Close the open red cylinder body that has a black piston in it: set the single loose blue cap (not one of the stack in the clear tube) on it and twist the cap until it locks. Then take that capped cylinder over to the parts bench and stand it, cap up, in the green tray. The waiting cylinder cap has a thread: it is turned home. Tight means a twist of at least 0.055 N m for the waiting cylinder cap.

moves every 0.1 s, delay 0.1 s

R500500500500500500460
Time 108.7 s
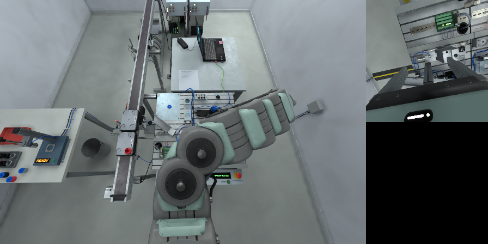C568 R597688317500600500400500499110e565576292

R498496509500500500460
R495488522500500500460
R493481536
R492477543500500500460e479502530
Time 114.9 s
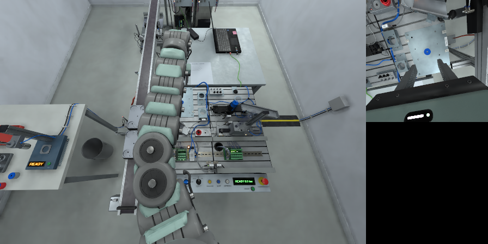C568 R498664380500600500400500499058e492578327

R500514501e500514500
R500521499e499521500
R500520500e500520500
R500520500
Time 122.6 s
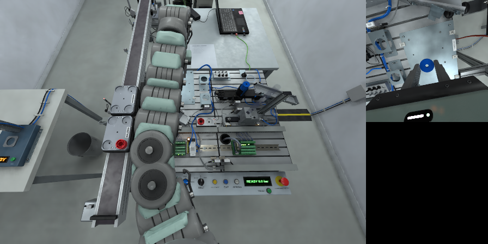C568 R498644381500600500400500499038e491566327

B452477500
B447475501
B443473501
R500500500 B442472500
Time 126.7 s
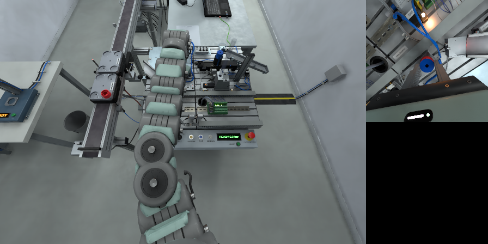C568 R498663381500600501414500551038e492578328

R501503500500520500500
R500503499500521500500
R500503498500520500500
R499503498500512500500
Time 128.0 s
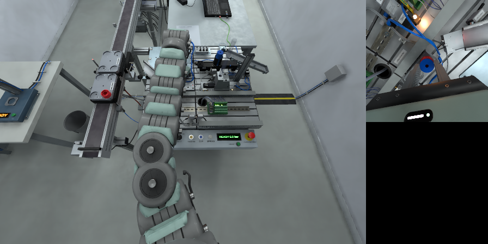C568 R498663381500600501414499550038e491578327

R500500500499493500500
hold
hold
hold
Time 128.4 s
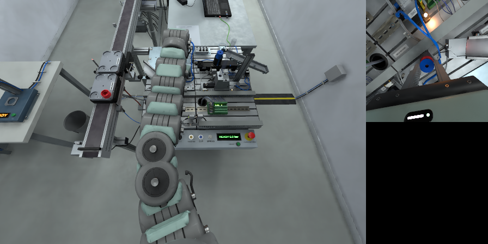C568 R498663381500600500409500541038e492578328

hold
R499500499
hold
hold
hold
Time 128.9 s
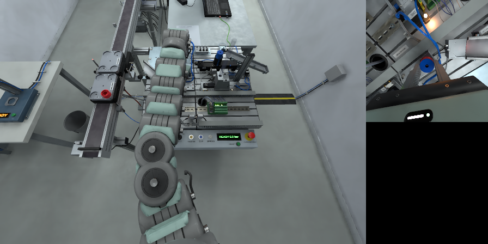C568 R497663381500600500409500541038e492578328

hold
R500501500
R500502499501501500500
R501503499501508500500
R501504500500516500500
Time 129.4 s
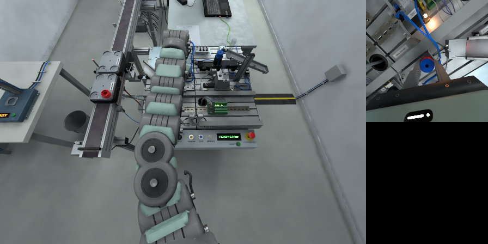C568 R497663381500600501409499542038e491578327

R501504501500519500500
R500504500500520500500
R500505499500521500500
R501504499500520500500
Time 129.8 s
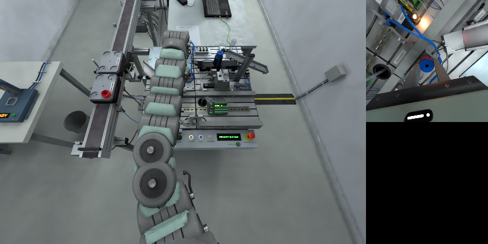C568 R497664381500600501424500565038e491579327

R501501500500512500500
hold
R500500500500501500500
hold
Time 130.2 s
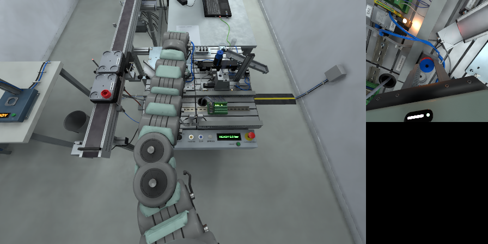C568 R498665381500600501435500576039e492579327

hold
R500503501500508500500
R500505501500519500500
R500505500500535500500
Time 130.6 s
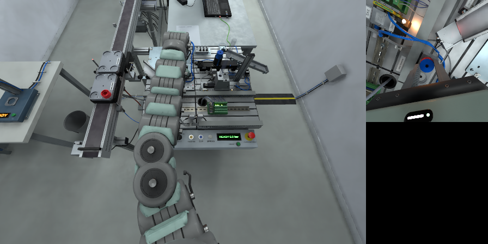C568 R498665381500600500441500581039e492579328

R500505499500549500500
R500505499500556500500
R500505499500557500500
R500505500500558500500
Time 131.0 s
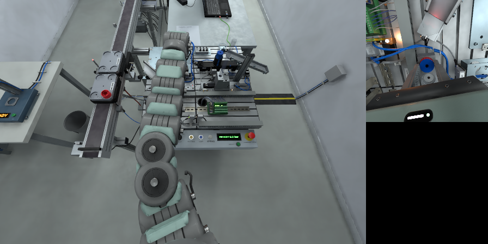C568 R498665381500600500506500600039e492579328

R500504500500558500500
R500504499500558500500
R500504499500555499500
R500504499500535499500
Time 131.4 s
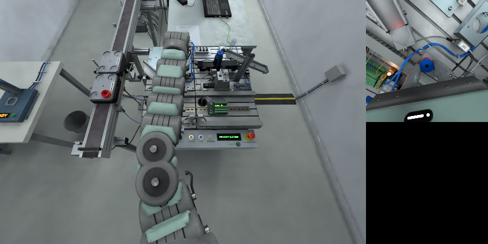C568 R498665381500600500578500563039e492579328

R500504499500514500500
hold
hold
R500502499
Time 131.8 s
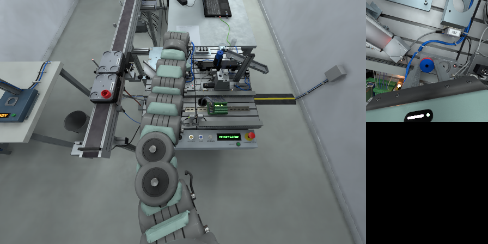C568 R498665381500600500589500545039e492579328

R500500499500500500514
R500499499500500500505
hold
hold
hold
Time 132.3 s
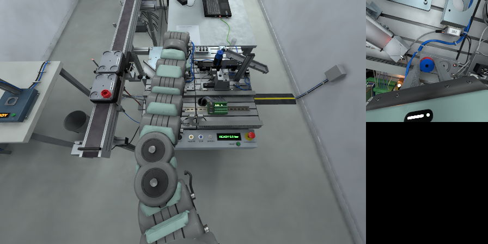C568 R498664381500600500589500545044e492579328

R500497500
R500494499500500500480
hold
hold
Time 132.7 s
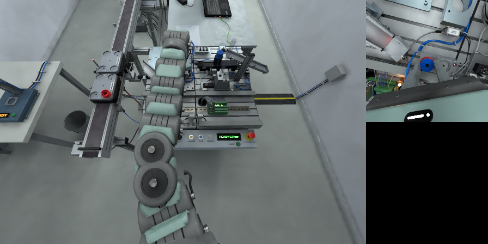C568 R498663381500600500589500545031e492578327

hold
R500500500500497499500
R500500500500480500500
R500500500500461500500
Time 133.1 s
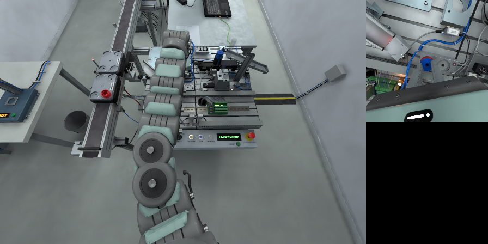C568 R498663381501600500587499549024e491578327

R501500500500451500500
R500500500500450500500
R500501500500450500500
R500501500500449500500
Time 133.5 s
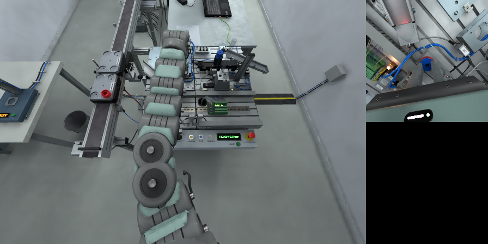C568 R498663381500600500536499593024e491578327

R500501499500449500500
R500501499500453500500
R500503500500470500500
R500504501500488500500
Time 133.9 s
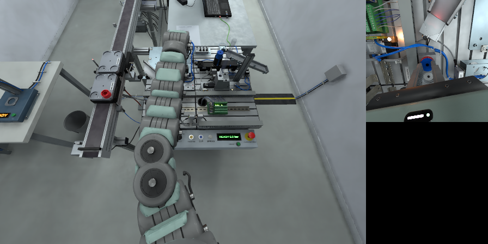C568 R498663381500600501469499595024e492582327

R500506500
R500507500500504500500
R500507500500523500500
R500507500500544500500
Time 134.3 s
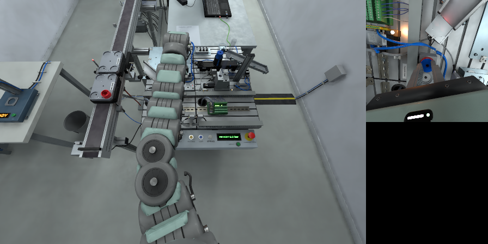C568 R497664381500600500469500595024e492581327

R501507498500556500500
R501507498500559500500
R500507498500559500500
R501507498500559500500
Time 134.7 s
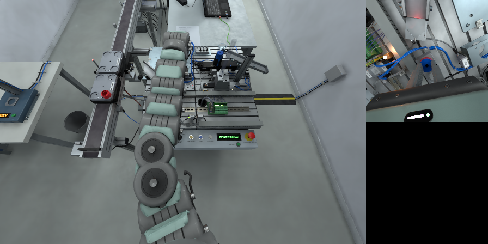C568 R498664381500600500544500590024e492579327

R501507498500559500500
R501507498500555500500
R501507498500536500500
R501507498500515500500
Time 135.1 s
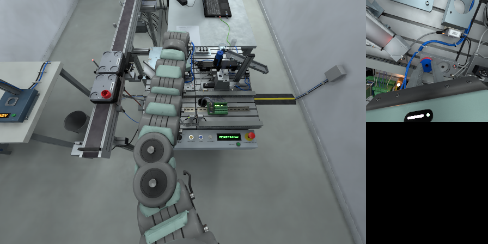C568 R498664381500600500594500533024e492579327

hold
hold
R500502498
R500498498499501500524
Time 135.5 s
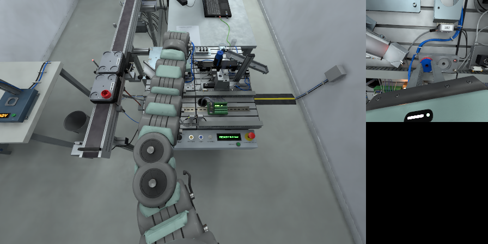C568 R498664381500600500596500528024e492579327

R500497499
hold
R500499500
hold
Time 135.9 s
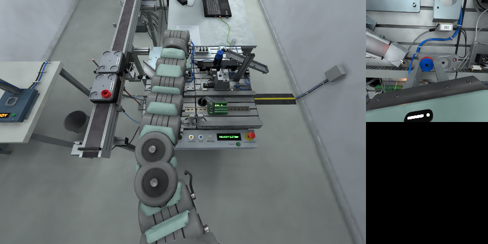C568 R498663381500600499596500527045e492578328

hold
R500501500
R500505500
R501508500500500499460
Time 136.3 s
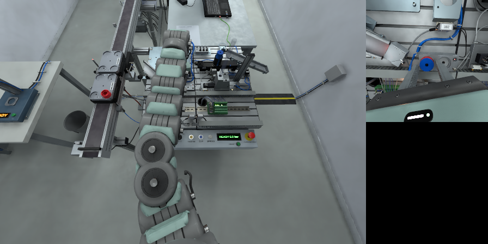C568 R498664381500600499596500527048e492578328

R501506500500500499460
R500503500501500500460
hold
hold
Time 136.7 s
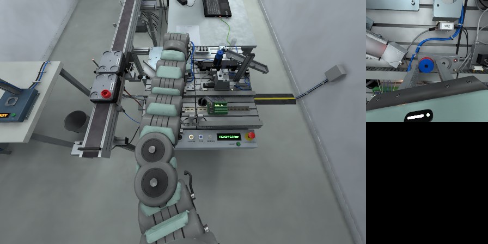C568 R498666381500600500596500527048e492580327

hold
hold
hold
R500500500500500500460
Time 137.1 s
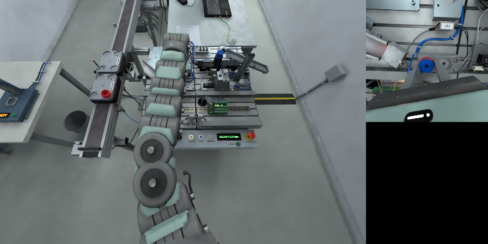C568 R498666381501600500596499527039e492580327

R500500500500500500490
R500500500500500500490
R500500500500500500490
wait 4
R500495501
R500491501
R500487500
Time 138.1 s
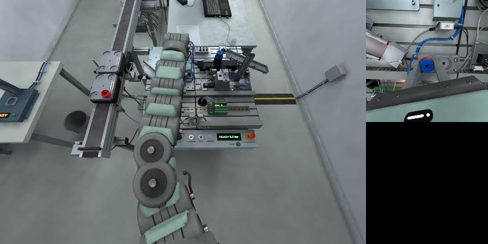C568 R498664381501600500596499527039e492578327

R500485499
R499480500
R499474500
R498464499
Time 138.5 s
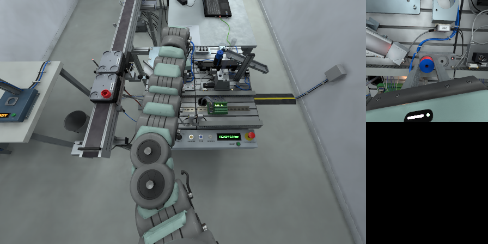C568 R498657381501600501596499527039e491574327

R498456498
R500450496
R501448494
R500449492
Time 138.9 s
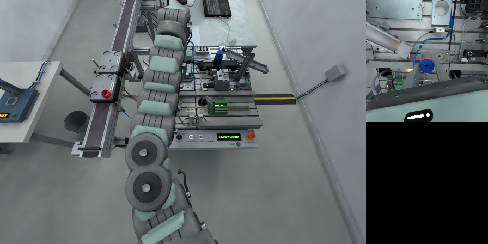C568 R498638380500600501596499527039e489563325

R501452493
R501456495e502460499
R500463496e503461500
R500478497e503475500
